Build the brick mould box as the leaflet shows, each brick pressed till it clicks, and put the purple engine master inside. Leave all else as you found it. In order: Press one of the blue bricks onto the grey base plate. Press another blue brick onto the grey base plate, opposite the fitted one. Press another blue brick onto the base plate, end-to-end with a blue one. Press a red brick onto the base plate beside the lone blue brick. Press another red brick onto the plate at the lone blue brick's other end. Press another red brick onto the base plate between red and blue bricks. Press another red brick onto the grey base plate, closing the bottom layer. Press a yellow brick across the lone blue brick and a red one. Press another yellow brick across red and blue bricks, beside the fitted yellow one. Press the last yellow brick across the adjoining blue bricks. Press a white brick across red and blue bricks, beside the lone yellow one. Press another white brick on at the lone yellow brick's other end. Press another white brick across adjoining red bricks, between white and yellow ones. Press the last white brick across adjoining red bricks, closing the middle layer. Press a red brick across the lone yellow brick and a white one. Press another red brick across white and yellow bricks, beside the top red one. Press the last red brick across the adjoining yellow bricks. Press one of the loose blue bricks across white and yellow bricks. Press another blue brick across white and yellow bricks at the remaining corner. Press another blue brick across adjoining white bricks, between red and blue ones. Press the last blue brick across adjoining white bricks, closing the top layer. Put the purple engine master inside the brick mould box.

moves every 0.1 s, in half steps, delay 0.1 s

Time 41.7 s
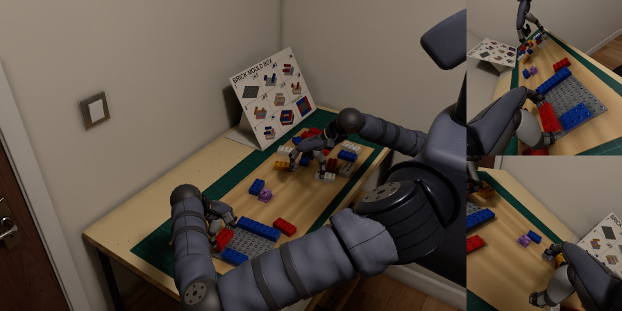C533 R549681506500600500415500552075t515502624i524591625m506592625r490540566l478539560e644663502 L483691449500600500446500416058t515488624i524416625m507416625r490458556l478459551e483639353

L499518492500498500500
L501522493
L504520496
L503516500
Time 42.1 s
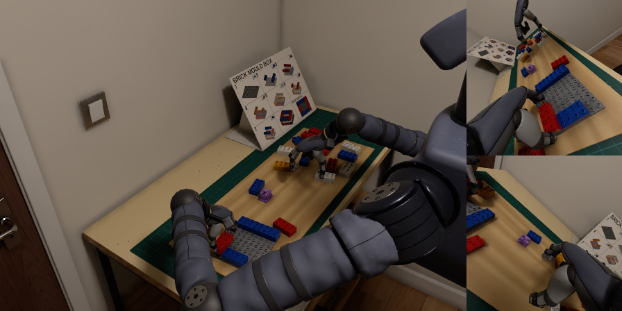C533 R549681506500600500415500552075t515502624i524591625m506592625r490540566l478539560e644663502 L483695448500600500447500415058t515488624i524416625m507416625r490457555l478458551e484640352

L500514500
L500510500
hold
hold
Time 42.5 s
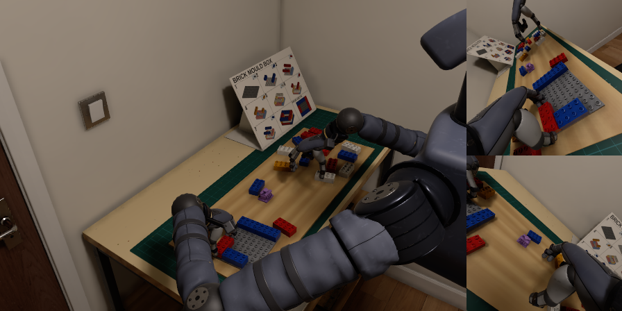C533 R549681506500600500415500552075t515502624i524591625m506592625r490540566l478539560e644663502 L483697448500600500447500415058t516488624i524416625m507416625r490457555l478458551e484641352

hold
L501516499
L501526499
L501534499
L500538497
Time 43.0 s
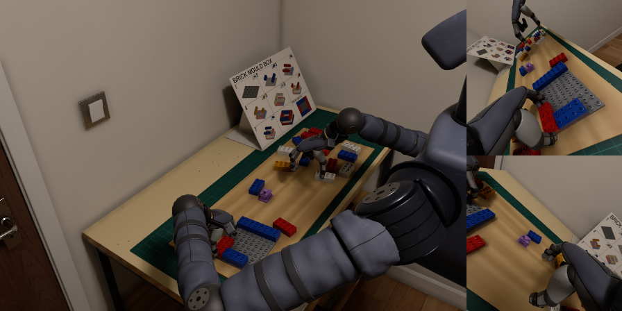C533 R550680506500600500415500552075t515502624i524591625m506592625r490540566l478539560e644663502 L483698448499600501447501415058t515489624i524417625m507416624r490457555l478458551e485642353

L499536499
L500536497497500500500
L498536496t502466493i498514499m499515498
hold
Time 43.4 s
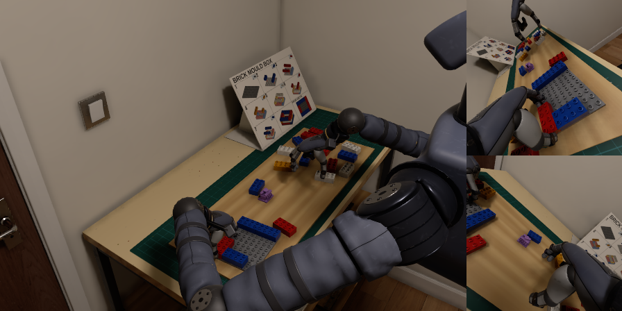C533 R550680505500600501415499552075t515502624i524591625m506592625r490540566l478539560e644663502 L484699448500600502447502415058t516490624i524417625m507417624r490457555l478458551e485642353

hold
R482502481499504499500t500498500i500503500m500503500 L498518496t501482498i499507500m500508499
R468502455499508499500 L498502496t500501500i501500500m500501500
R448502419500514500500 L499498499t500502500i501499500m500499500e494490500
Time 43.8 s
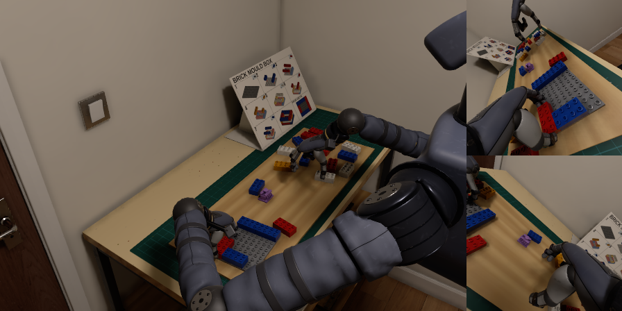C533 R548681502500600500416500554077t515501624i524593625m506593625r490540566l478539560e639666500 L484699448500600501447501415059t515490624i523417625m507417624r490457555l478458551e485642352

R437504390500520500500 L499496499t500503500i500498500m500498500
R432524375500524500500 L498482496t500503500i500497500m500497500
R433548379501522499500 L494468498t500508500i500493500m500492500r500501502l500501501
R449560407501516499500 L461462505500504500500t500506500i500494500r500504504l501503503
